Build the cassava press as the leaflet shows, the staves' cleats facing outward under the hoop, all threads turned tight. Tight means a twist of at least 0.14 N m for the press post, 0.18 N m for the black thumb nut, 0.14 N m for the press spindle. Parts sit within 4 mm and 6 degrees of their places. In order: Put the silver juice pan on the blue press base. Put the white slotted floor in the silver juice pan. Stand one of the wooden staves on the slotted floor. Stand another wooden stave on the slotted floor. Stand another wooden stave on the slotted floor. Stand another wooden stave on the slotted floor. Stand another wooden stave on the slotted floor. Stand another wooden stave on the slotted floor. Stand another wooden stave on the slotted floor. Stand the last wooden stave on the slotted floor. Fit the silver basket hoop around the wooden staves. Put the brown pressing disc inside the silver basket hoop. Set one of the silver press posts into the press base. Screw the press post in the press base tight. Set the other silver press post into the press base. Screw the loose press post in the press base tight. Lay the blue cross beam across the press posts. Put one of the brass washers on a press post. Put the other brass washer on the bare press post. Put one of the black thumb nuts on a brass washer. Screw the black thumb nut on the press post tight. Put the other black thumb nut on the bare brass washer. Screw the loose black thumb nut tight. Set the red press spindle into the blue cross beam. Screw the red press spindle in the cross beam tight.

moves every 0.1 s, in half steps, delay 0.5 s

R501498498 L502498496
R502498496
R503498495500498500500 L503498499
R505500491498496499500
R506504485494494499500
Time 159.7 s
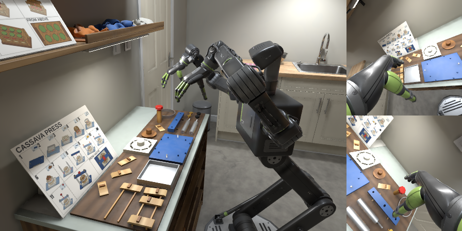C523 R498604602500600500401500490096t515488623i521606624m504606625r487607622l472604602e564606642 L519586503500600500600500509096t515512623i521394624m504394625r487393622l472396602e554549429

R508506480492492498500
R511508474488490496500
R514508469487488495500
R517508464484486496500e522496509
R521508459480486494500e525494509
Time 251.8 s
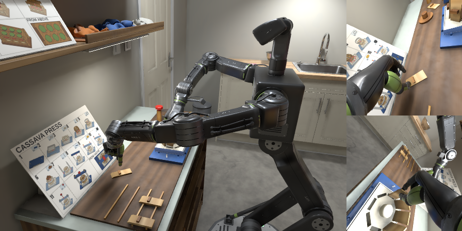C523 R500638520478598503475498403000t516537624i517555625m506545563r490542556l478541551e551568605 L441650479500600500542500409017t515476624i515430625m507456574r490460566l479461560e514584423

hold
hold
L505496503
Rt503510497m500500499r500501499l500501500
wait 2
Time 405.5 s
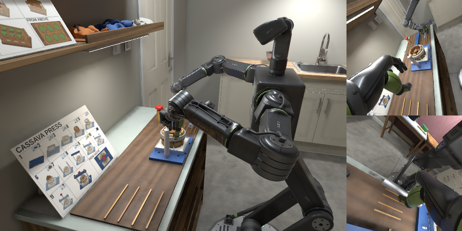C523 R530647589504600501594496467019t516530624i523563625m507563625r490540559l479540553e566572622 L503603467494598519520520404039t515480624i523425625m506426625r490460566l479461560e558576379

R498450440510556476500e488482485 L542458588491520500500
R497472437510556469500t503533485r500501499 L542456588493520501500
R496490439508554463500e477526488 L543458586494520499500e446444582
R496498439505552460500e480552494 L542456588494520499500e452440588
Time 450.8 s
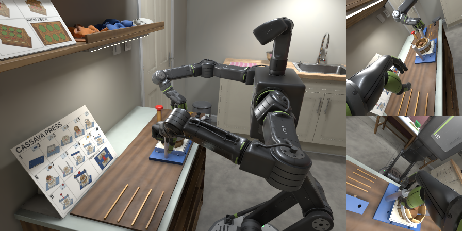C523 R507630559502600499595498468020t515525624i524558626m506562625r490540566l479539560e546577599 L495612448491597524534526410035t515478624i524428625m506428625r490460566l479461560e568582376

R500500500500584500500t502523492i497486494m499486494r500500497l501501497
R500500500500602500500t502526491i497484494m499485494
R499500502500610500500t503529489i497483493m499483493r500500497l500500498e565500577
R498500504500612500500l500500498
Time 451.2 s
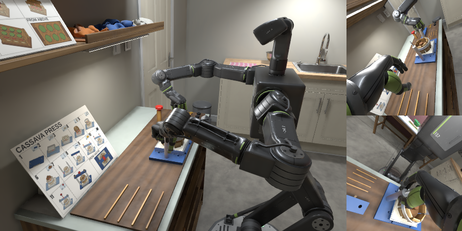C523 R507630559502600500594498465016t515529624i524557626m507562625r490540563l479539557e546577599 L495612448491597524534526410035t515478624i524428625m506428625r490460566l479461560e568582376

R497500505499612502500m498483492r500501497l500500498e578486570
R497500505499612502500l500501498
R496500507499600502500e560462541
R496500507499588502500e544450523
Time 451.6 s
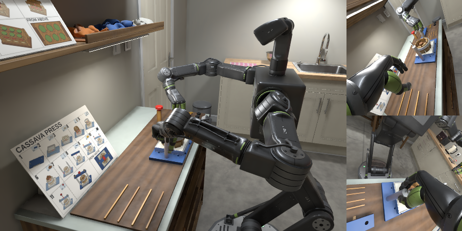C523 R507630559502600500555499416015t515529624i524557626m507562625r490540560l479540554e553577609 L495612448491597524534526410035t515478624i524428625m506428625r490460566l479461560e568583376

R496498507499580502500t501527489r500501499l500501499
R497498510500568500500
R497498510500558500500
R497500510500556500500t501527489i495484493m501483492r499501499l500501500
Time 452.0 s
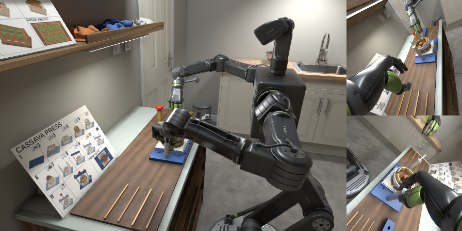C523 R507630558502600500478501402014t517530624i525556626m505562625r490541557l479540552e568574623 L495612448491597524534526410035t515478624i524428625m506428625r490460566l479461560e568582376

R498500508502556501500
R499500511502556501500
R499500511502550501500
R498500512500536500500e491490491
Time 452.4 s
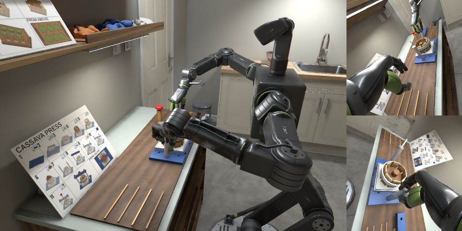C523 R507630558503600499431501428013t516531624i526556626m504562625r490542556l478541551e575565627 L495612448491597524534526410035t515478624i524428625m506428625r490460566l479461560e568582376

R498500512500526500500t508527490m499480491
R498500512503522499500
R498500512503522499500
R498500512503522499500t510528490
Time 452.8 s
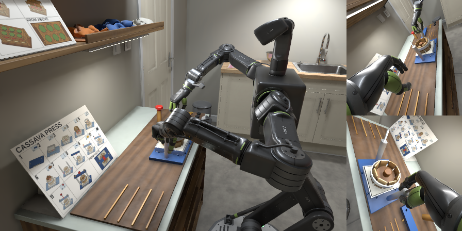C523 R507630558502600499409501459013t512531623i526555625m506563626r490543556l478542551e576559626 L495612448491597524534526410035t515478624i524428625m506428625r490460566l479461560e568582376

R499500515502522501500
R499500515502520501500t511528489
R499500515501522498500
R499500515501522498500
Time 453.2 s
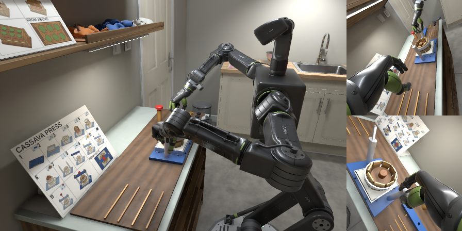C523 R506630558502600499403501476013t511530624i526554625m507563626r490543556l478542551e574558624 L495612448491597524534526410035t515478624i524428625m506428625r490460566l479461560e568582376

R499500515503522499500
R501500516502522501500
R501500516502522501500t510528489m498480490
R503498504500498500500
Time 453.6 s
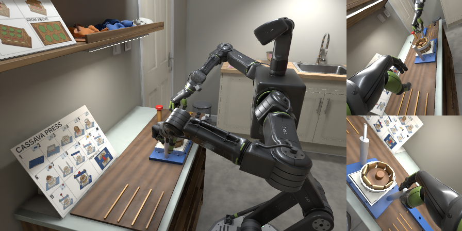C523 R506630558501600499401501489013t511530624i526554625m507563626r490543556l478542551e572558623 L495612448491597525534526410035t515478624i524428625m506428625r490460566l479461560e568582376

hold
Rt507529488i496488494m499477489
R504498509t495521491i496489496m500482493
Rt494520491
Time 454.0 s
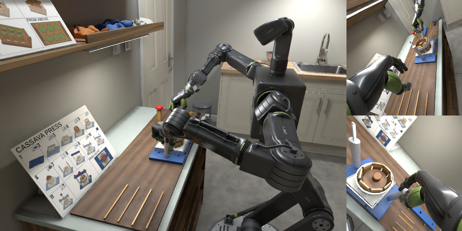C523 R506630557501600498400501502013t513531624i525553625m507564626r490543556l478542551e570558622 L495612448491597525534526410035t515478624i524428625m506428625r490460566l479461560e568582376

Ri496488495m498482493
R510500516503512499500t495521490i497486494
R513500527504524497500m500481491
R512500529504536497500
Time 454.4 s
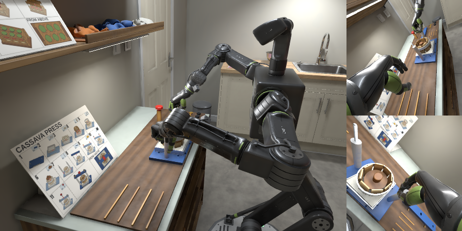C523 R505630557501600498400501499000t525540621i524550624m507561625r490543556l478542551e570559622 L494612449491597524534526410035t515478624i524428625m506428625r490460566l479461560e568582376

R513502532504548497500e478486477
R514502530504544497500e476488476
R515502531504534497500i501485493e483492484
R507498508499498502500t497519491e494498495 B500500500
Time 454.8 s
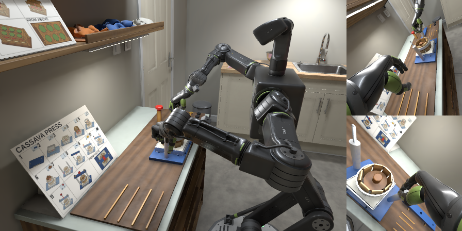C523 R505630556500600498400500503000t523542621i520552625m503562626r490543556l478542551e569558621 L495612448491597525534526410035t515478624i524428625m506428625r490460566l479461560e568582376

Rm500479490e499498497
R510498507m500481491
hold
hold
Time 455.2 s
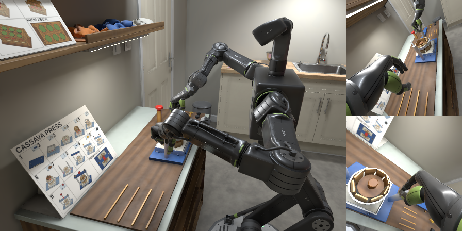C523 R505630556500600498404501529000t522543621i518551625m505562627r490543556l478542551e565557617 L494612447491597525534526410035t515478624i524428625m506428625r490460566l479461560e568582376

R518500518503514495500
R524502528505528491500
R524504528505544491500i502484493
R524504528504554493500
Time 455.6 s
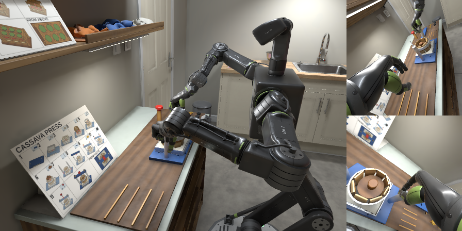C523 R504630556499600497403499525000t522544621i518551625m508559626r490543556l478542551e565557617 L495612449491597524534526409035t515478624i524428625m506428625r490460566l479461560e568583376

R523504526503546495500
R505498503499482502500t495519491i497483493m497479490e503500504 B500500500
Rm497478490
hold
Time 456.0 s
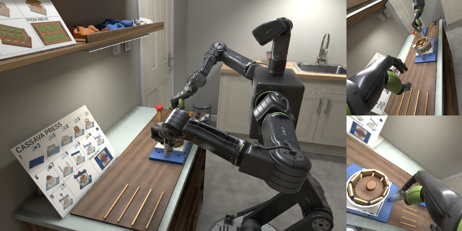C523 R504630557501600499409502541000t522544621i519552625m508561627r490543556l478542551e562556614 L494612447491597525534526410035t515478624i524428625m506428625r490460566l479461560e569583376

Rt494522490m494480491
hold
R503498499500500500500 L503498499
Rt494523489i491484493
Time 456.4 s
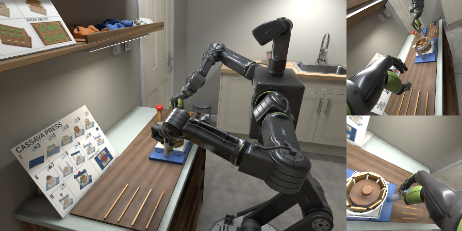C523 R504630558500600498410501544000t525543621i527551626m510559626r490543556l478542551e561556613 L495612448491597524534526410035t515478624i524428625m506428625r490460566l479461560e569583376

Rm495482490
Rt495522489i491482492
Ri494480491m497483490
Rm500482490
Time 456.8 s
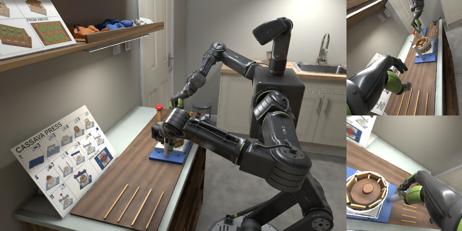C523 R504630558500600499410501543000t525542622i528550626m510557627r490543556l478542551e561556613 L494612448491597524534526410035t515478624i524428625m506428625r490460566l479461560e569583376

hold
R512498502t498520489i495481492
R514498503t497515491i497485493m500486492r500500501l501499501
R517498502t495499498i500500499m500499497r500499502
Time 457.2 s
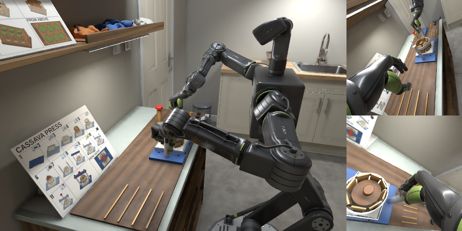C523 R503630557500600498409500542000t522545621i525552626m504555626r490543556l478542551e561556613 L494612448491597524534526410035t515478624i524428625m506428625r490460566l479461560e569583376

R517500502499500497500t493481502i500514501m501512500r500498506l501497505
R517498502499498497500t493476503i501519501m501513500r500498509l500498505
Rt492474503i500516500m501513499l500499504
Rt493482501l500500502
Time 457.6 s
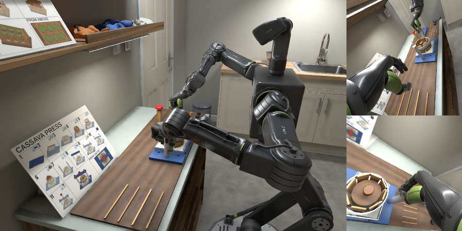C523 R503630557499600498409500542000t522545621i525552626m506555626r490543556l478542551e561556613 L494612448491597524534526410035t515478624i524428625m506428625r490460566l479461560e569583376

Rt498496501i499502499m500502500l501500502
Rt501503501i500500499m500499500
Rt502504500i500498499m500499500l501500502
R504500505503482499500t502504500i500497500m500499500
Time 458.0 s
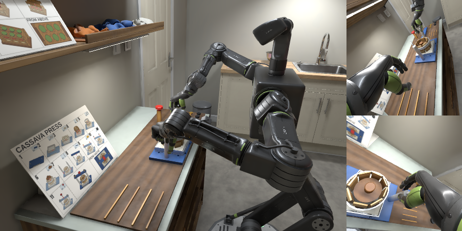C523 R505629557501600498409501541024t517528623i525567627m506567626r490540563l478539556e561556613 L495612448491597524534526410035t515478624i524428625m506428625r490460566l479461560e569583376

R509504514504454500500t501509499i499494499m499496499r500500498l500500499
R510504516502430501500t501503500i499498499m500498499r501500500l500500501e554510549
R506502510500412500500t501511498i499494498m500494498r500500498l500500499e557506546
R504498502499410502500t500498501i500503501m500501501r500500501l500500501e549496532
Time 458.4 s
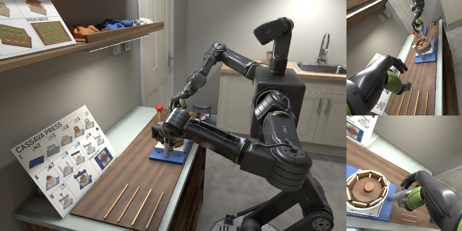C523 R505630557501600498409502541036t514520624i524571626m507571625r490540566l479539558e561556613 L494612448491597524534526410035t515478624i524428625m506428625r490460566l479461560e568582376

R502496501499420502500i501503501
R500496500497432501500
R500496500497438501500t500502500i500496500m500497500
R502498501499440502500t500505500i500494500m500495500e503530511
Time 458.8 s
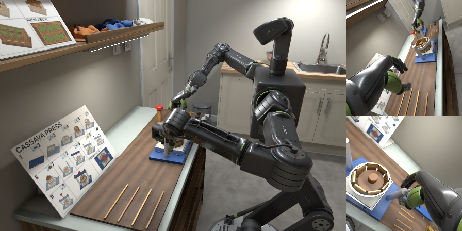C523 R506631559502600501400502495025t515527623i523566624m506567624r490540565l479539559e570557622 L495612448491597524534526410035t515478624i524428625m506428625r490460566l479461560e569582376

R501498503499438502500t500505500m500495500e499558515
R504498502499436502500t499500500i500494500m500495500e493574512
R504498502499446502500i500494500m500495500e489562503
R502500501499472502500i500499500m500495500
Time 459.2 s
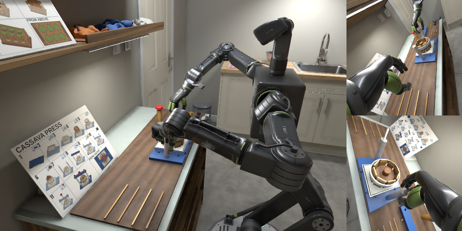C523 R506631559502600500414502450029t515525624i524569626m506569625r490540566l478539559e575557625 L495612448491597524534526410035t515478624i524428625m506428625r490460566l479461560e568582376

R504500502500492500500t501510498i499494498m500496498
R505498503t502523493i498490496m500493496r500500497l501500498
Rt503527491i498487495m499491495
Rt502522493i498488496r500500497l501501497
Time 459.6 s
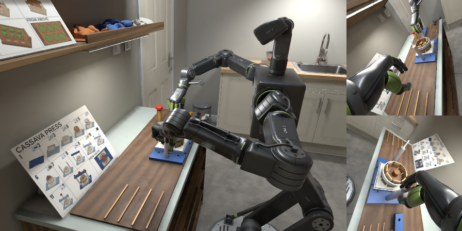C523 R506630559501600499448500415020t515527625i524562626m506562626r490540566l478539559e574570627 L495612448491597524534526410035t515478624i524428625m506428625r490460566l479461560e569583376

Rr500500497
R503496499500504500500m500491496l501500498
R504496500500516500500r500500497l500500498
R506496501500532500500t503522492i497487495l500500498
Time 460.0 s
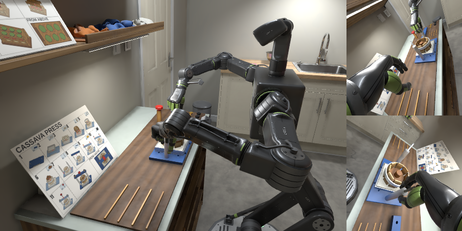C523 R506631559501600499451500413017t515529624i524562626m506560625r490540564l479539558e574571627 L495612448491597524534526410035t515478624i524428625m506428625r490460566l479461560e569583376

R505496503500546500500t504525491i497485495m500489495r500501497l500500498
R504496502500554500500t506527490i497484494m500487494r500501497l500501498
R504494502500556500500t508528489m500485493l500501498
R503496504500558500500t511528489r500501498
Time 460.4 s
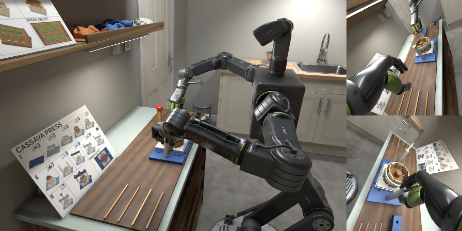C523 R506631559501600499446500416016t514530624i524562626m505560625r490540561l479540555e575571627 L495612448491597524534526410035t515478624i524428625m506428625r490460566l479461560e569583376

R502496505501560498500t514528489m499484492l500501499
R502496505503554499500
R503494504502540501500t517527489r499501499l500501499
R503494504502528501500t519527489i496485494
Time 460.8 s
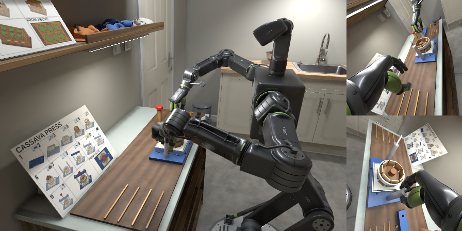C523 R506631559502600500423501437015t508531623i524560625m506562625r490541558l479541553e577567628 L495612448491597524534526410035t515478624i524428625m506428625r490460566l479461560e569583376

R503494504500522500500
R504498502500494500500t521527489m499484492r500501500
R504498502
Rt522528488
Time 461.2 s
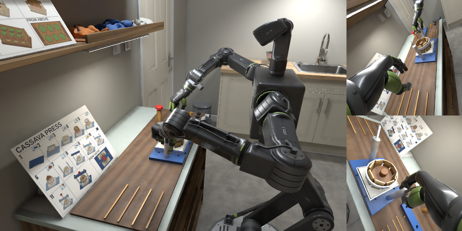C523 R506631559502600500405502470013t505533623i525559625m506562625r490542556l478542551e575564627 L495612448491597524534526410035t515478624i524428625m506428625r490460566l479461560e569583376

hold
Rt523528488i496484493
Rt513518495i497490497m499490496
Rt503503500i499498500m500498500
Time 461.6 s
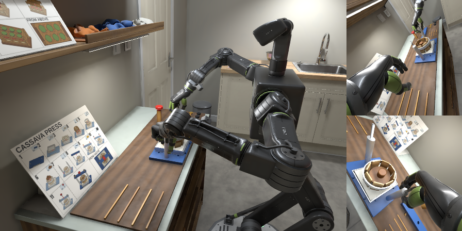C523 R506631559501600499404501474013t506532623i525559625m506562625r490543556l478542551e574565626 L495612448491597524534526410035t515478624i524428625m506428625r490460566l479461560e569583376

Rt500498500i500502500m500502500
R504498502500500500500t500497500i500504500m500503500
Rt502493500i500509499m500507499r500499501l500499501
Rt506492500i499509499m500508499r500500503l500500503
Rt506495501m500506500r500499504l500499504
Rt505498501i499502500m500501500r500498507l501498506
Rt503500501
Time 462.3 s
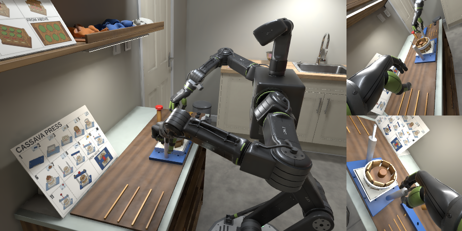C523 R506631559502600499404501474016t506531623i525561626m506563626r490543556l478542551e575565626 L495612448491597524534526410035t515478624i524428625m506428625r490460566l479461560e569583376

R502492501t502499500i499501500m500501500r500499505l500499502
R502476501t502499500m500501500r500500502l500500502
R502456501i500501500r500500502
R504438502
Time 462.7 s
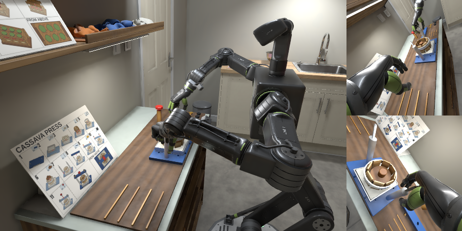C523 R506631559502600499404501473033t511523623i525570625m506571625r490542559l478542553e575565626 L495612448491597524534526410035t515478624i524428625m506428625r490460566l479461560e568583376

R504428502t500491500i500509500m500509500e513464498
R504426502l501499501e512462495
R503434504i500507500
R501454514500504500500m500502500
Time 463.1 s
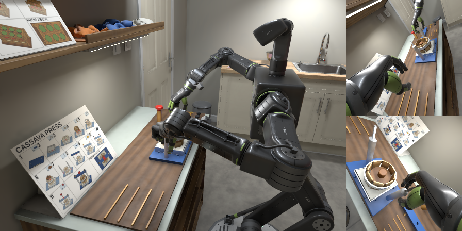C523 R506627559502600499404501473034t515522624i524572625m506572625r490540565l478540558e575563626 L495612448491597524534526410035t515478624i524428625m506428625r490460566l479461560e568583376

R500484534500510500500
R500528561500516500500
R497560578500522500500
R497572582500524500500
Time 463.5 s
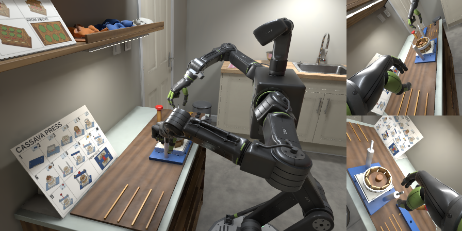C523 R506615559501600499404501473047t515516624i524578625m506578625r490540566l478539559e577557626 L495612448491597524534526410035t515478624i524428625m506428625r490460566l479461560e568583376

R497572582502524501500e528532519
R497572582501524503500
R498570580501524503500
R499570583502524501500
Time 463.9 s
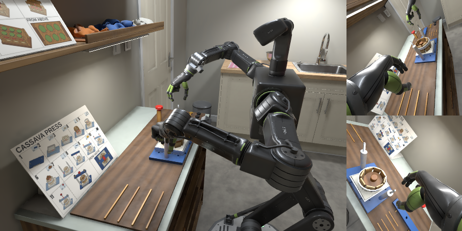C523 R506612566502600500402501480052t515513624i524580625m506580625r490540566l479539560e582557628 L495612448491597524534526410035t515478624i524428625m506428625r490460566l479461560e568583376

R499572583502524501500
R497572582502524501500
R498564573502522501500e507518504
R500544552502516501500e504510502
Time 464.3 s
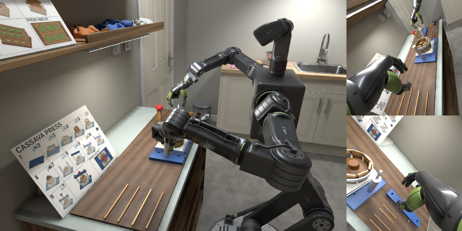C523 R505629585501600499400501500052t515513624i524580625m506580625r490540566l479539560e589568633 L495612448491597524534526410035t515478624i524428625m506428625r490460566l479461560e568583376

R500522530502508501500
R501510514500504500500
R501504507
R501502503
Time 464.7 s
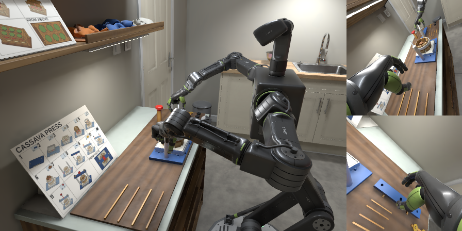C523 R504643601501600500401501516052t515513624i524580625m506580625r490540566l479539560e592573635 L495612448491597524534526410035t515478624i524428625m506428625r490460566l479461560e568583376

R502500501
hold
hold
hold
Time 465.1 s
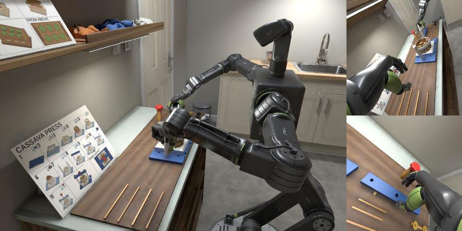C523 R503650609501600501403501524052t515513624i524580625m506580625r490540566l479539560e592575635 L495612448491597524534526410035t515478624i524428625m506428625r490460566l479461560e568584376

R502518501499502502500
R504540502
R504548502502500501500
R502542501502500501500
R503534499
